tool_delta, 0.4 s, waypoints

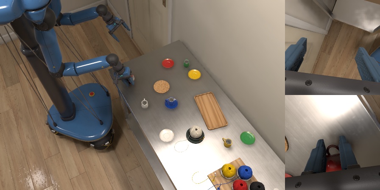R -170 1411 1074, 35 93 -5, -93 36 7, 27. L -222 1350 1446, 49 87 -9, -72 35 -60, 94. Base. Camera 1441, -5 82 57, 100 6 0

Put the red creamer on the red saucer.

R500506494525514517495 L500500500 B500500500
